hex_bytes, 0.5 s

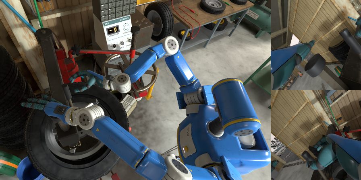R -203 659 480, -85 20 -48, -48 5 87, 55, tips 15 12 124, 21 82 126, 4 82 125. L -264 667 323, -46 88 11, 86 47 -20, 30, tips 55 -104 74, 27 -143 97, 4 -154 102. Base. Camera 2181, 9 81 58, 99 -11 0

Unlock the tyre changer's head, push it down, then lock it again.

80F7F68018008008006C78008008008008008008008008007F08047FA800800800B1C800800800800800800800800800800800800
